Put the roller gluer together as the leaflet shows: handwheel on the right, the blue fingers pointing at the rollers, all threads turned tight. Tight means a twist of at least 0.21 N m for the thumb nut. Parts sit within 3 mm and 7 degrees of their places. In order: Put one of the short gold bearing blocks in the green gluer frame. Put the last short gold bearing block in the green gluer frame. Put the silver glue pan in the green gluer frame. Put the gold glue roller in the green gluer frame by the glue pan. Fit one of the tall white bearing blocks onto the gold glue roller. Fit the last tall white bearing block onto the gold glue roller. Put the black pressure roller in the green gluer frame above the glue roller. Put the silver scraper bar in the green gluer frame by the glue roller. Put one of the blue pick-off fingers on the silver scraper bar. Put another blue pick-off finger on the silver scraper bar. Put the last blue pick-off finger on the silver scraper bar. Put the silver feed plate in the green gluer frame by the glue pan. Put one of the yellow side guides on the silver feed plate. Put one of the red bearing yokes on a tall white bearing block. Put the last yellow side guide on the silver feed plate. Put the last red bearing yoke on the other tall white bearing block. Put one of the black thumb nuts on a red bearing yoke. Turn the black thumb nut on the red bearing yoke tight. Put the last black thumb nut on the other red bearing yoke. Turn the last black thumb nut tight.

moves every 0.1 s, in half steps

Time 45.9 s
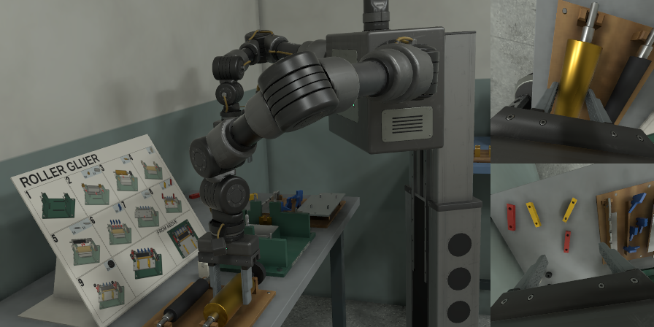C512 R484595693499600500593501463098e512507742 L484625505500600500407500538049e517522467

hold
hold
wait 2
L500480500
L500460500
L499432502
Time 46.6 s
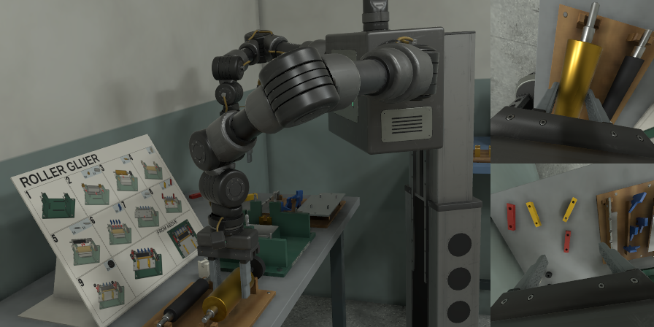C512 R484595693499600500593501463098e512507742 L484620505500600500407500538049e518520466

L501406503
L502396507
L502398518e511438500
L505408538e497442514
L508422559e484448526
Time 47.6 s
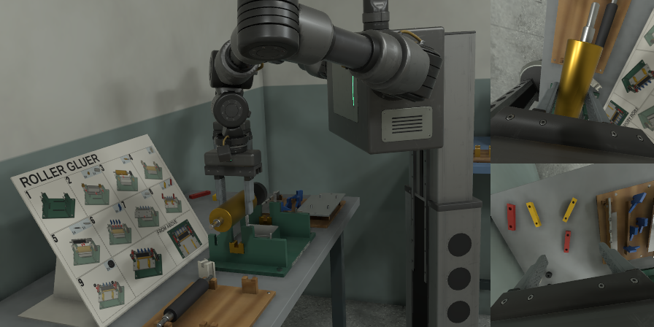C512 R484595693499600500593501463098e512507742 L489589538500600500407500538049e508495483

L519486622e443482601
L519486622e448486605
L519486622e455486609
L517486620e463488612
L518488613e471490607
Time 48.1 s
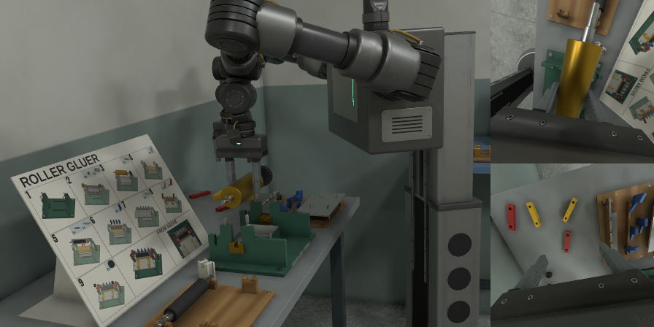C512 R484595693499600500593501463098e512507742 L493586570500600499407500538049e495492512

L516496606e477498602
L513510592e482510594
L512534577e483530581
L510556559e482548566
L506568536e484556548
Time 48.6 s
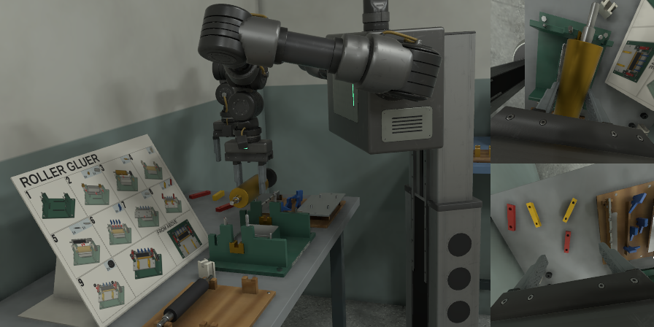C512 R484595693499600500593501463098e512507742 L497596591500600500408500538049e489498536

L501566515e488554526
L501552503e492544510
L501532496e496528505
L501512496e498510499
Le500502496
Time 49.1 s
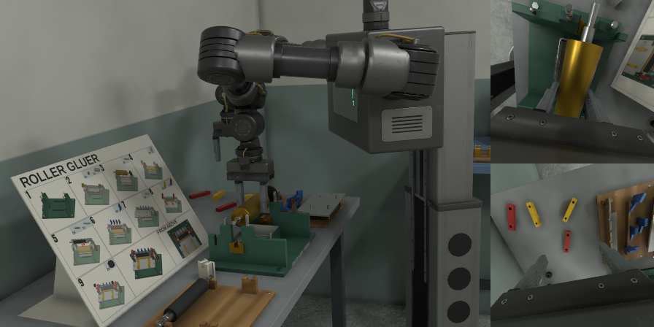C512 R484595693499600500593501463098e512507742 L497607592500600500408500538049e487508540

hold
hold
hold
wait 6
L500498500
L502502501
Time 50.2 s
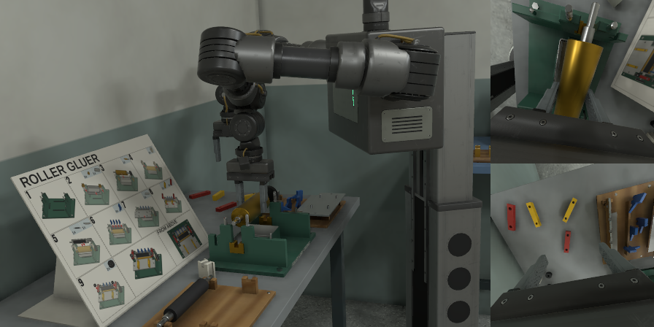C512 R484595693499600500593501463098e512507742 L497607592500600500408500538049e487508540

L501506503
L501506503
L502506501
L502506501
L501506503
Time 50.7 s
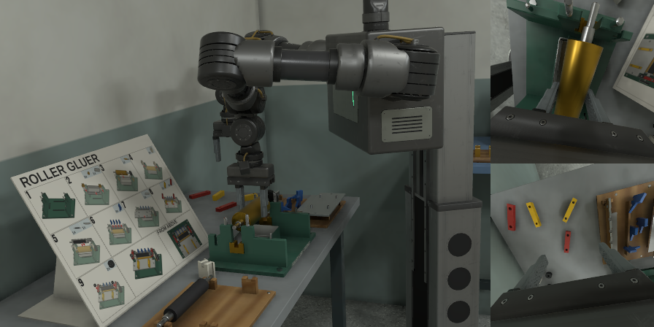C512 R484595693499600500593501463098e512507742 L497610593500600500408500538049e487511541

L501506503
L502506501
L502506501
L502506501501498498500e500504500
L502506501e500506500
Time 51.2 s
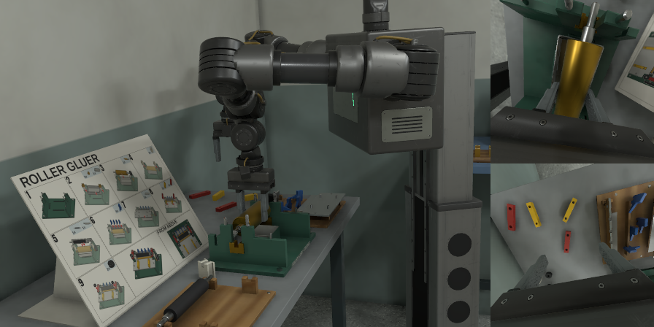C512 R484595693499600500593501463098e512507742 L497613593500600500407500538049e487513542

L502506501e500504504
L502506501e499504502
L500506500e500506504
L500506500e500504500
L500506500e500504500
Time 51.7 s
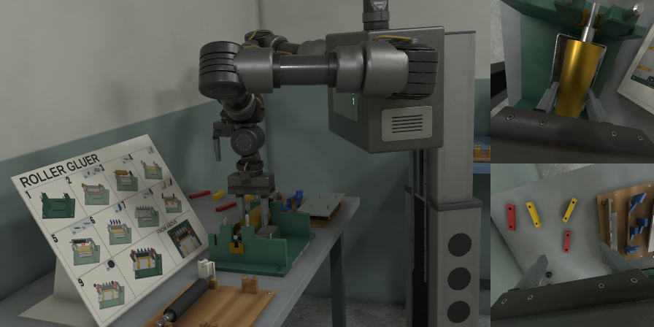C512 R484595693499600500593501463098e512507742 L497616593500600500407500537049e487516542

L503506499e500506500
L502506501e499504502
L502508501
L500506500
L500506500
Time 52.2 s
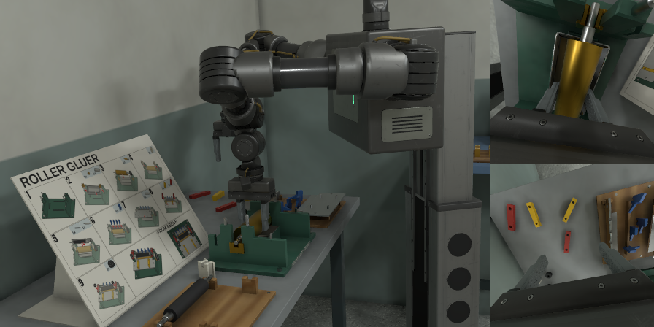C512 R484595693499600500593501463098e512507742 L497619593501600500407501538049e486518543

L502506501
L502506501
hold
L500494500
hold
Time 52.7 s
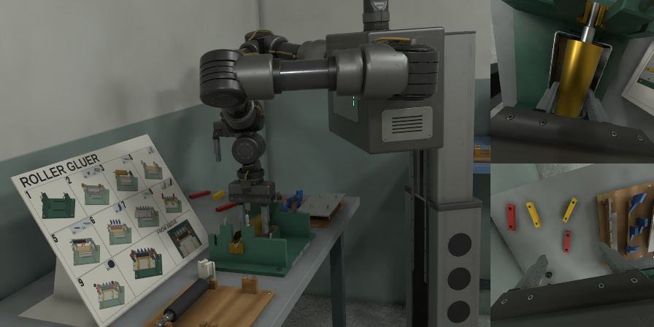C512 R484595693499600500593501463098e512507742 L497621593500600500407500537049e486520543

hold
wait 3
L502500501500500500510
L502500501500500500509
hold
hold
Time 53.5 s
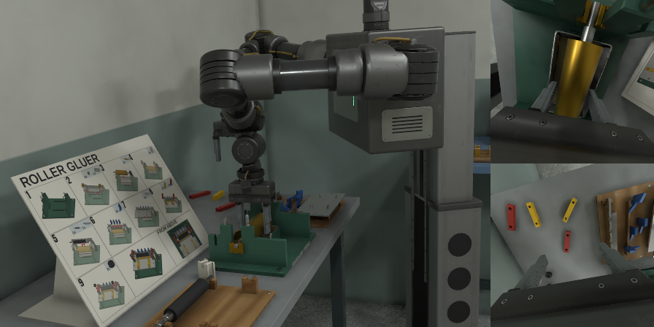C512 R484595693499600500593501463098e512507742 L497621594500600500407500537059e486520543

L501500498
hold
hold
hold
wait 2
R485504494500498500460 L500480500
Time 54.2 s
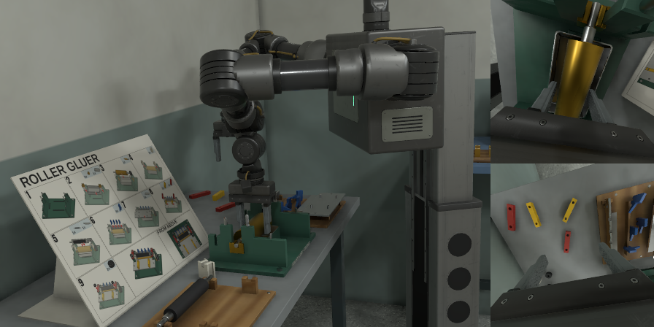C512 R484595693499600500593501463098e512507742 L497621593501600500407501537058e486520543

R466508489500494500460 L500458500
R443512481500492500460 L499432497
R424516474500490500460 L499414491
R407522470500486500472 L502408473
R396524465500484500500e435502433 L505418453500500500500e514428445
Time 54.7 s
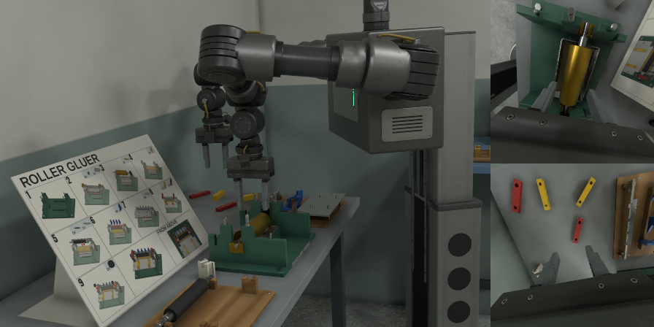C512 R467599688500600500596500471043e501508733 L497603591500600500407500538058e488505538

R390526463499484502500e434504424 L507440430e516444427
R388524463501484503500 L509464407e519464409
R392524464501484503500 L511486391e522484391
R399524467499484502500 L510498382e528496385
R414522472499486502500 L511502374e539502374
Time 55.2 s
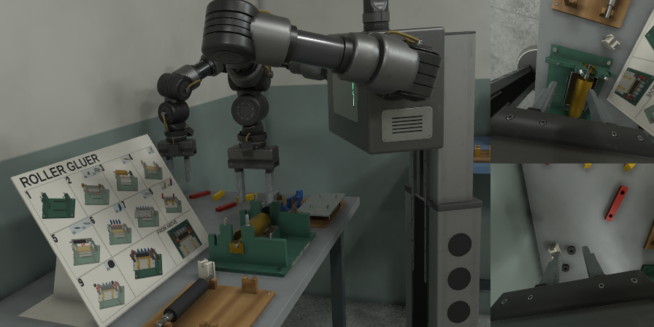C512 R439606679500600500599500485039e484511711 L499594566500600500407500537058e493497512

R431522479501490503500 L511502372e551506369
R450530486501494503500 L514502371e563508370
R466540489499496502500 L514502371e576506375
R482540496 L512502370e588510377
R494532500 L512502370e598516385
